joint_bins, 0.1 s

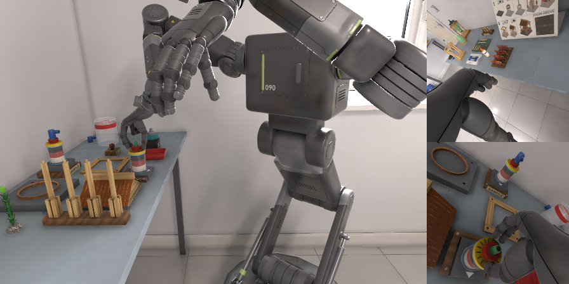R joints -33 125 3 132 55 -69 140, 338 -421 119, 0 0 -100, 41 -91 0, 42, tips 15 17 125, 24 74 125, 6 74 126, -10 41 61, -22 39 54. L joints 86 21 -52 91 49 -106 51, 550 91 352, 0 0 -100, -100 0 0, 96, tips 15 12 123, 21 -106 124, 4 -106 125, -13 -107 122, -28 -104 102. Torso joints 310. Base. Camera 837 397 419, -71 -64 -31, -66 75 -3

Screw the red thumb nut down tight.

150 126 97 130 98 160 105 109 128 128 128 128 128 128 128 128 128 128 128 128 128 128 128 128 128 128 128 128 128 128 255 128 128 128 128 128 128 128 128 128 128 128 128 128 128 128 128 128 128 128
